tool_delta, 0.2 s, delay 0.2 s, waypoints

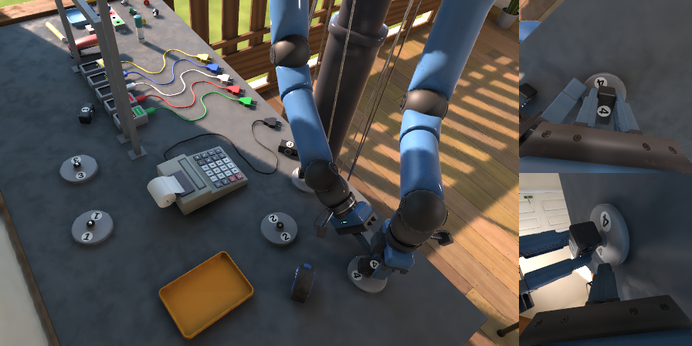R 343 782 414, 64 53 -55, -41 85 34, 0. L 333 757 363, 0 100 0, -15 -1 -99, 28. Base. Camera 1678, 7 78 63, 100 -9 0

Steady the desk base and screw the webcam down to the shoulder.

R500508506497499501500 L494509500501500610472 B500500500
